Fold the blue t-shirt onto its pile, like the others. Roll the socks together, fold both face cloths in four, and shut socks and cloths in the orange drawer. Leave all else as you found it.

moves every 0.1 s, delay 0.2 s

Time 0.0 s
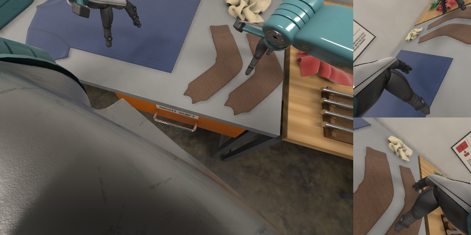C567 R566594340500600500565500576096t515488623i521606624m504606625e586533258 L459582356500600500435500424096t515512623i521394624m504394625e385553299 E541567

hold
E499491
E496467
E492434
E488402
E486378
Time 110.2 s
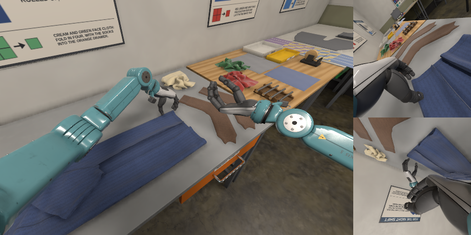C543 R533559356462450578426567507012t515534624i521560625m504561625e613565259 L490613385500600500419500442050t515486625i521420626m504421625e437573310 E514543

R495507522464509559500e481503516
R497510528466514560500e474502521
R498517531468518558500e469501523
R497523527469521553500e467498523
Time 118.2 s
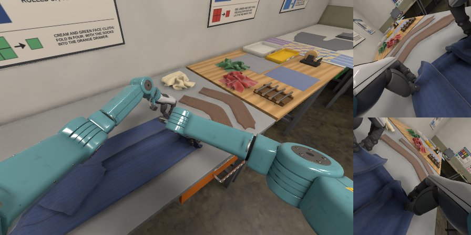C543 R519623347499600500572500569004t516531625i521550625m505551625e558567284 L491623387500600500419500442002t514467625i521449625m503450625e441574310 E514543

R500504500 L499503500500500500500m501514492
R499501499500500499500 L498501499501500499500t506457478
R498497498501501497500 L497497498501500498500m501514492
R497492497503501496500 L495491497502500497500i496527485
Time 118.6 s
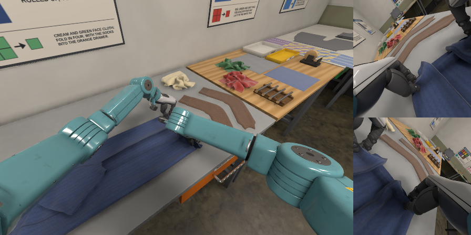C543 R519623347499600500572500569004t516532625i521550626m505551626e558566284 L491623387501600501419501442002t515467625i521450625m504450625e440575309 E514543

R496487497504501496500 L494487497503500496500
R495485497504501496500e496491503 L495485496503500495500m502515492
R494484496504501495500 L495485496503500495500
R495484496504501495500 L495485497503500495500
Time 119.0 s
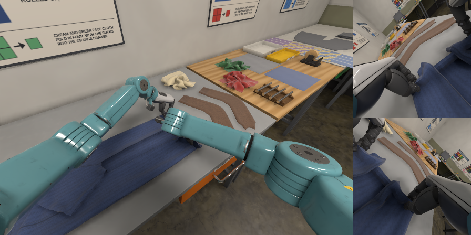C543 R518620346504600504573495568004t516532625i521550626m505551626e557565284 L489619385505600504419506442002t515467625i522450625m503450625e436577308 E514543

R495485496504501496500 L495485497503500495500
R496488497503501497500i497472484 L496488497503500496500
R497492498502501497500 L498492498502500497500
Rm500484491 L499496499
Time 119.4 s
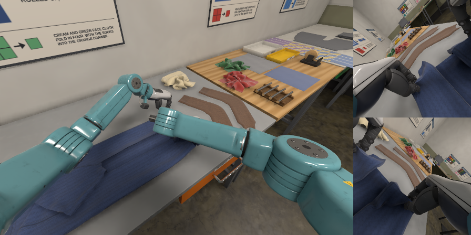C543 R516612344511599510574485566004t516532625i521550626m505551626e554562285 L487612384512599509420515442002t515467625i522450625m505450626e429580305 E514543

hold
hold
R500500500
hold
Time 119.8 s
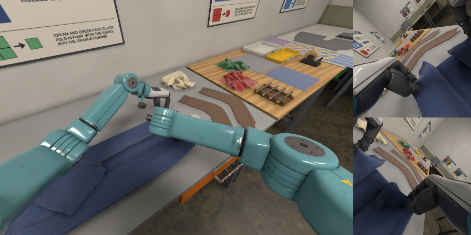C543 R515611344513599511574483565004t515533625i521550626m505552626e553561285 L487611384514598510420517442002t515467625i522450625m505450626e428580304 E514543

hold
R500498500e500503498 L500498500
R500491500e497508492 L500491500e502491498
R500482500501500500500e493509485 L500481500501500500500e504482497
R500475499e489505482 L500474499e506476496
R500474499e487501482 L500474499e507475497
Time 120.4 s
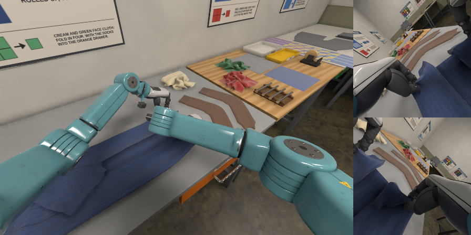C543 R515610345513599511574483565004t516532625i521550626m505552626e552566283 L487610384514598510420518442002t515467625i522450625m505450626e429579305 E514543

R500477500e485498483 L500478500e507476497
R501482501e484497482 L500482501e507477497
R500490500500500500500e483499482 L500490500e507481496
R500498500e487504487 Le505491498
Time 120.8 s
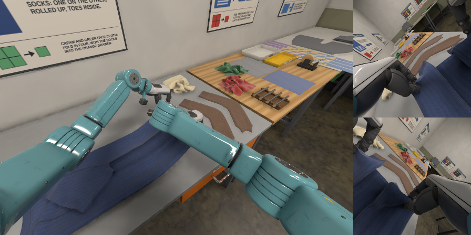C543 R516609348513599512574483565004t515532625i521550626m505552626e547575279 L488609388514598511420518443002t515467625i522450625m505450626e432578307 E514543

Re494505494
L500501501
L500499501500500500500
hold
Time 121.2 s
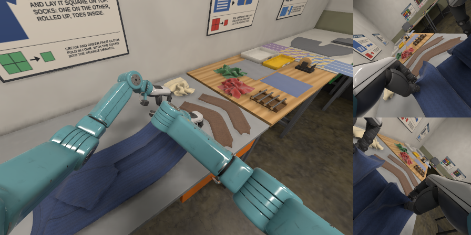C543 R517612350512599511574483565004t515532625i521550626m505552626e544580277 L488611389514598510420518443002t515467625i522450625m505450626e434579307 E514543

hold
hold
B498502500
B493506500
B486512500
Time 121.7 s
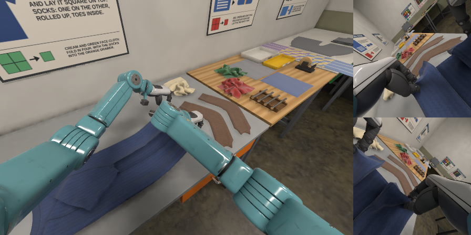C543 R517611350513599511574483565004t515532625i521550626m505552626e543579276 L488611389514598510420518443002t515467625i522450625m505450626e434579307 E514543

B479518500
B472524501
B467528501
B462533501
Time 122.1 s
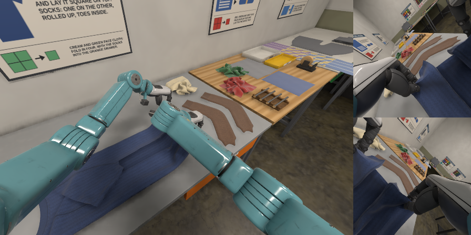C543 R517611350512599511574483565004t515532625i521550626m505552626e542579275 L488611389514598510420518443002t515467625i522450625m505450626e432579306 E514543

B458536500
B454539500
B452542501
B450544501
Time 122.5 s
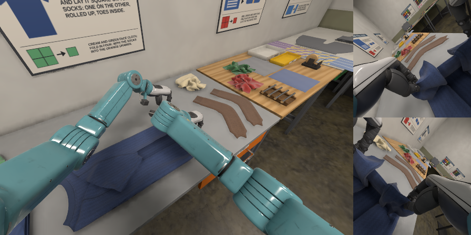C543 R517611350513599511574483565004t515532625i521550626m505552626e541579275 L488611389514598510420518443002t515467625i522450625m505450626e431579305 E514543

B448545501
B447545501
B448544501
B450543501
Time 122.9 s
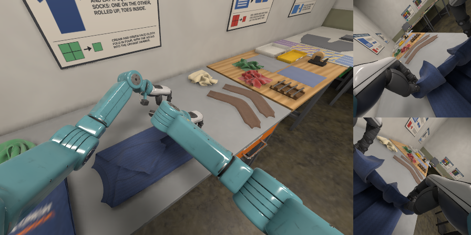C543 R517611350513599512574483565004t516532625i521550626m505552626e541579274 L488611389514598510420518443002t515467625i522450625m505450626e431579305 E514543

B452541501
B455539500
B459536500
B464531501
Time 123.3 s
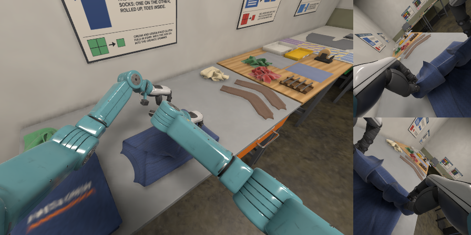C543 R517611350513599512574483565004t516532625i521550626m505552626e541579275 L488611389514598510420518443002t515467625i522450625m505450626e432579306 E514543

B469526501
B475522500
B481517500
B488511500
